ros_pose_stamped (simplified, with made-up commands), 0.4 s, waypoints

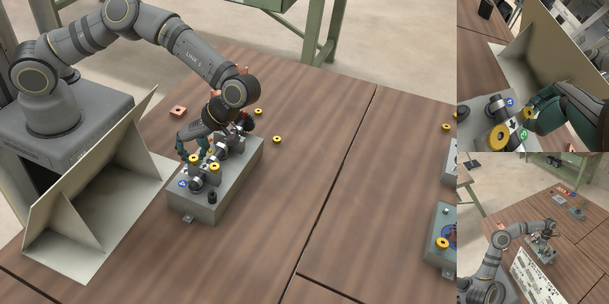R 463 34 975, -1 0 -100, -92 -39 1, 15, tips 7 23 103, 18 51 106, 3 49 105. Base. Camera 836 -501 1635, -33 63 -70, 88 47 0
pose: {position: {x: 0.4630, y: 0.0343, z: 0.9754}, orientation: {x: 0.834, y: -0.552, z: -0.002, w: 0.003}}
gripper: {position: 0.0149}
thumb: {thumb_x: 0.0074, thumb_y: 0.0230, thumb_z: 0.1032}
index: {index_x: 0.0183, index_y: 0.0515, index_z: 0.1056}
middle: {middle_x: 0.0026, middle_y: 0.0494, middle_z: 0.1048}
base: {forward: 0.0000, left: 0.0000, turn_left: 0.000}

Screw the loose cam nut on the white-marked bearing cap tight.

pose: {position: {x: 0.4646, y: 0.0340, z: 0.9756}, orientation: {x: 0.833, y: -0.554, z: -0.001, w: 0.001}}
gripper: {position: 0.0190}
thumb: {thumb_x: 0.0071, thumb_y: 0.0220, thumb_z: 0.1032}
index: {index_x: 0.0216, index_y: 0.0537, index_z: 0.1059}
middle: {middle_x: 0.0024, middle_y: 0.0534, middle_z: 0.1051}
base: {forward: 0.0000, left: -0.0001, turn_left: 0.000}
